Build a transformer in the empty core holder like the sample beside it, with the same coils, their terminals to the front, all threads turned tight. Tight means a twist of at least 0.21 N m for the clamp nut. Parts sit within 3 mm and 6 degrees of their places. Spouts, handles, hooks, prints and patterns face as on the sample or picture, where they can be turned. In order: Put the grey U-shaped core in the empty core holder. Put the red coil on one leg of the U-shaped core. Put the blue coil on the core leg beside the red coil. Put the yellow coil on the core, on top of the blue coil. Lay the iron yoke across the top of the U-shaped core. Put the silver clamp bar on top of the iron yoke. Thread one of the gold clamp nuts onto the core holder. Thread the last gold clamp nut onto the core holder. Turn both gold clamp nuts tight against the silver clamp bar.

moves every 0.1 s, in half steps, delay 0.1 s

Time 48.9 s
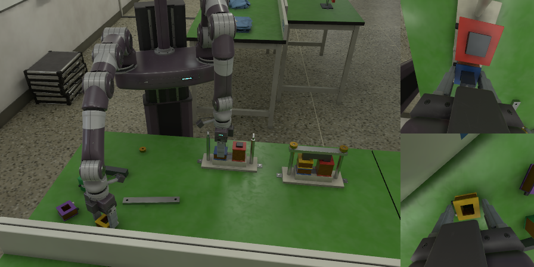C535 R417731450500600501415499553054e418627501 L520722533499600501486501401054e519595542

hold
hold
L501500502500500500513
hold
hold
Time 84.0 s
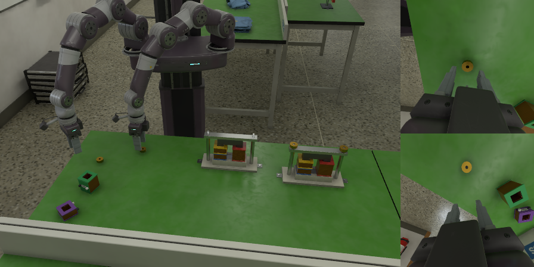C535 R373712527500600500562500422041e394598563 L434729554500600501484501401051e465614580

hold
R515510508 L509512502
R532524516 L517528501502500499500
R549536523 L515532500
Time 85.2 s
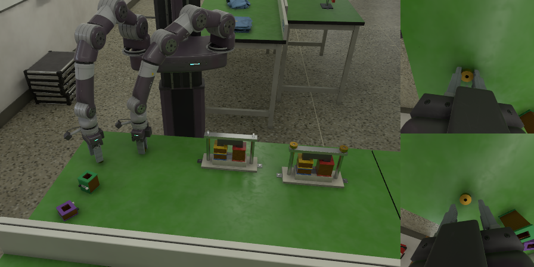C535 R389729535500600501563500422052e401607560 L436736554500600501484501401028e466621579

R501500502 L502494501
L502478501
R502498501 L504456501500496500500
L515430500500488500500
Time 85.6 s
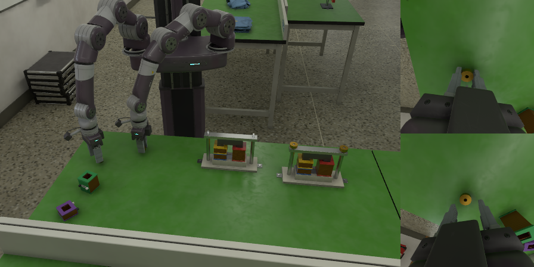C535 R389729535500600500563500422052e400608560 L436733553500600501485501401028e466619579

L530414495500478500500
L547410490501470498500
L563416487501464498500
L577428485501462498500
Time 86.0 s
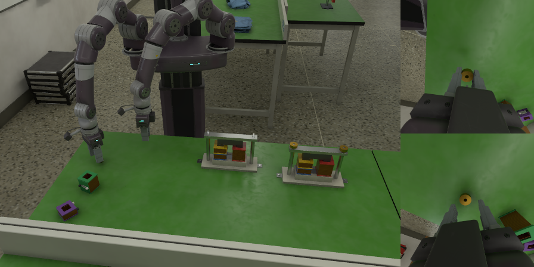C535 R389729535500600500563500422052e401608560 L443715552500600501503501400027e470602579

L587436482501462498500
L594446480501462498500
L597454481501464498500
L601460480499464498500
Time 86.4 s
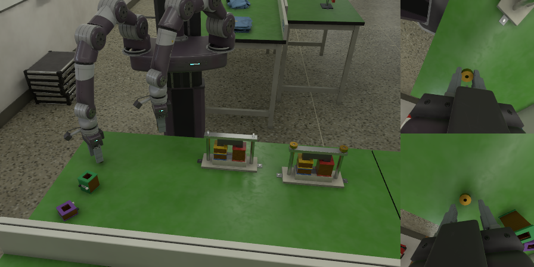C535 R389729535500600500563500422052e401608560 L462702548500600501531501405027e482587577

L602466480499462498500
L602472478499462498500
L604476477501462498500
L606478479501462498500
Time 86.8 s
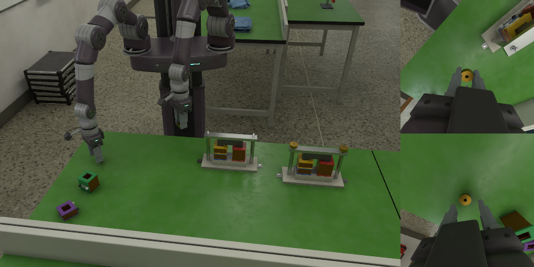C535 R389729535500600500563500422052e400608560 L483695543499600501556501417027e496578575

L606480479499462498500
L604482479499464498500
L607482480499462498500
L606482479499462498500
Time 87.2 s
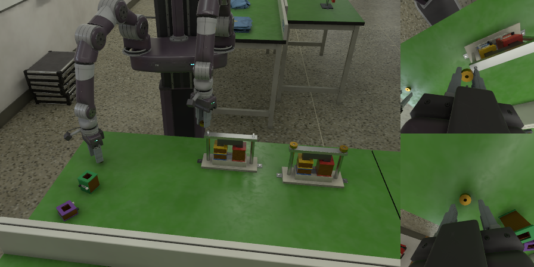C535 R389729535500600500563500422052e400608560 L505691538499600501577502436027e511574573

L606484479501464498500
L606486479501464498500
L606488479499462496500
L606492479499462496500
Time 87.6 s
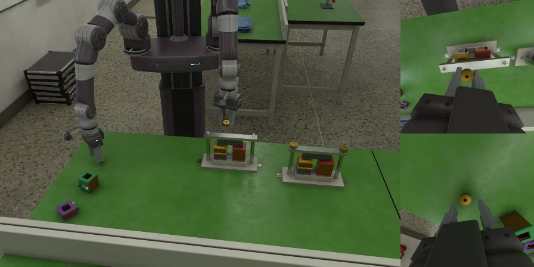C535 R389729535500600500563500422052e400608560 L528688533499600502592501460027e524573572

L602494480499466498500
L589500482499474498500
L573506486499482498500
L546516493
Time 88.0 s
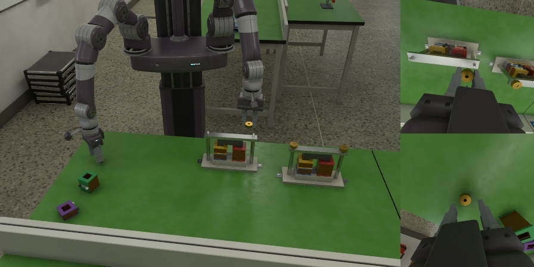C535 R389729535500600500563500422052e400608560 L548688529500600501598501481027e536575571

L524520497
L510516499
L502512501
L501506502
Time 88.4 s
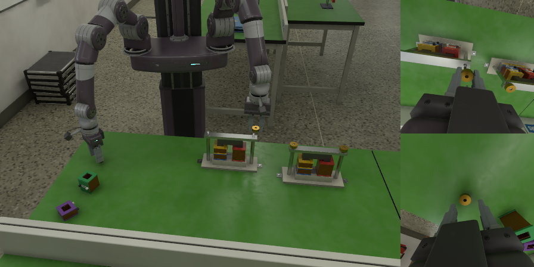C535 R389729535500600500563500422052e400608560 L553692528500600501599500483027e540579569

L501504502
L501502502500498500500
hold
hold
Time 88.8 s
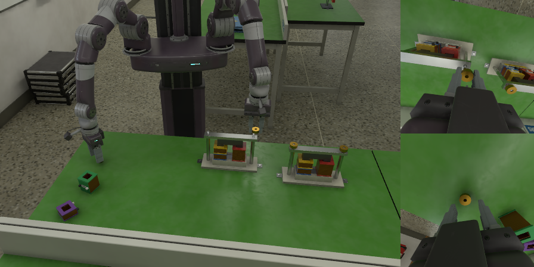C535 R389729535500600500563500422052e400608560 L553693528500600501599500484027e540580568

hold
hold
R499498502 L499498504
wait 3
R505510511
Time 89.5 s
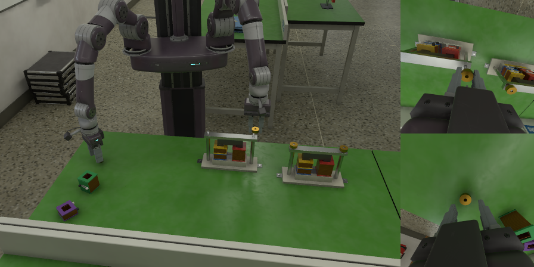C535 R389729535500600500563500422052e400608560 L553693528500600501599500484027e540580568

R512522519
R509526516
R504524505500502500500
R501516504
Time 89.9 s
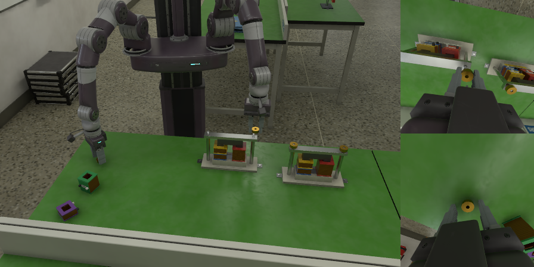C535 R391734537500600501563500422052e401611560 L553693528500600501599500484027e540580568

R501504502500500500500
hold
R501498502500500500468
hold
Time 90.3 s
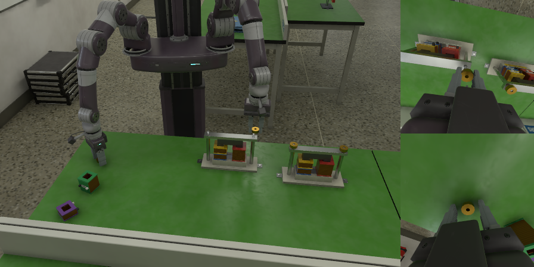C535 R391735537500600501562501422047e400613560 L553693528500600501599500484027e540580568

hold
hold
R500494500
R506480500
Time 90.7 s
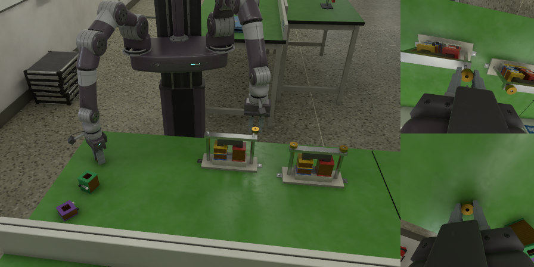C535 R391735537500600501562501422027e400613560 L553693528500600501599500484027e540580568

R517464501500496500490
R542452502500488500500
R569446500500482500500
R587446499499476498500
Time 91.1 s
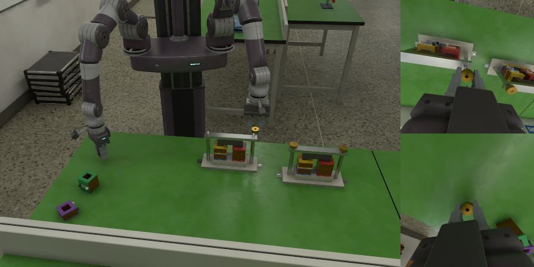C535 R397727537500600501567501425027e404606560 L552693528500600501599500484027e540580568

R596450498499472498500
R598454500501470498500
R598456500501468498500
R598458500501468498500
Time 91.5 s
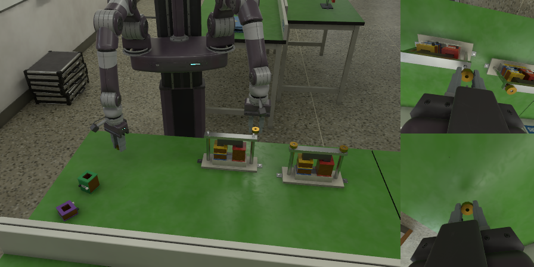C535 R418717536500600501581501441027e419595560 L553693528500600501599500484027e540580568

R598458500501470498500
R600458499499470498500e568472519
R602460499499470498500e565476520
R600462499501470498500e563480516
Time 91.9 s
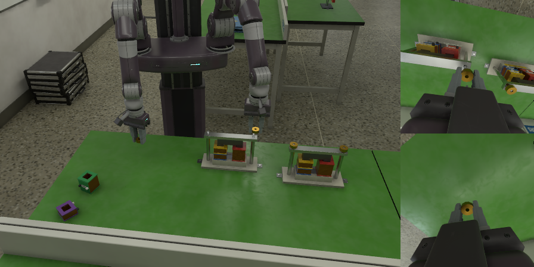C535 R439708536500600500592501461027e434587563 L553693528500600501599500484027e540580568

R600460499501470498500e560482518
R602460499499468498500
R602462499499468498500
R602462499501470498500
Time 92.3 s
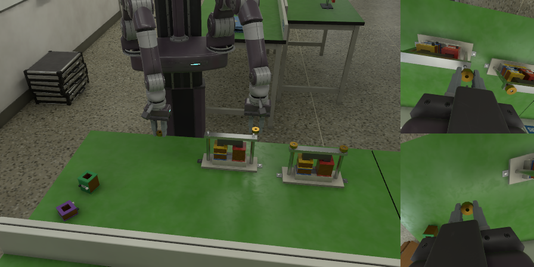C535 R461700535499600500599501484027e447583568 L553693528500600501599500484027e540580568

R600464499501470498500
R600466499499470498500
R600466499499470498500
R600470499501470498500
